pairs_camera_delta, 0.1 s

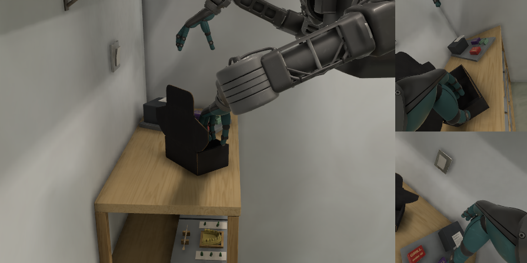R -6 -305 1649, 1 94 35, -100 3 -5, 96, tips 15 -12 123, 21 106 124, 4 106 125, -13 107 122. L 60 21 1388, 2 93 36, 59 28 -76, 37, tips 15 -21 124, 21 -73 125, 4 -73 125, -12 -73 122. Base. Camera 1473, -1 -94 -35

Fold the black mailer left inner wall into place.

R: position x=+0 y=+0 z=+0 | L: position x=-1 y=+15 z=+5 rotation rx=+0.0 ry=-0.1 rz=+0.0 grip=+1 thumb thumb_x=+0 thumb_y=+0 thumb_z=+0 index index_x=+0 index_y=+0 index_z=+0 ring ring_x=+0 ring_y=+0 ring_z=+0 | base forward=+0 left=+0 turn_left=+0.0
